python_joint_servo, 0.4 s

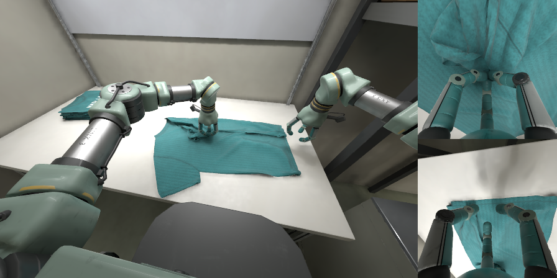R joints 93 40 -88 77 -128 105 39, 624 -283 90, 17 0 -99, -81 57 -14, 36, tips 0 -26 147, 23 13 147, -23 13 146. L joints 94 19 -101 70 -116 94 28, 621 114 30, 10 0 -100, 99 8 10, 0, tips 0 10 143, 5 -4 142, -6 -5 142. Torso joints 260. Base. Camera 108 15 499, 70 14 -70, 19 -98 0
right.servo_j([1.624, 0.693, -1.529, 1.346, -2.234, 1.834, 0.687])
right.gripper.move(0.036)
right.move_thumb(0.000, -0.026, 0.147)
right.move_index(0.023, 0.013, 0.147)
right.move_middle(-0.023, 0.013, 0.146)
left.servo_j([1.637, 0.333, -1.759, 1.228, -2.028, 1.641, 0.485])
left.gripper.move(0.000)
left.move_thumb(0.000, 0.010, 0.143)
left.move_index(0.005, -0.004, 0.142)
left.move_middle(-0.006, -0.005, 0.142)
torso.move(0.260)
base.move(0.000, 0.000, 0.000)

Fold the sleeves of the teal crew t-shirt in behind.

left.servo_j([1.632, 0.327, -1.761, 1.224, -2.024, 1.646, 0.484])
left.gripper.move(0.023)
left.move_thumb(0.000, -0.013, 0.128)
left.move_index(-0.020, 0.012, 0.118)
left.move_middle(0.020, 0.012, 0.119)
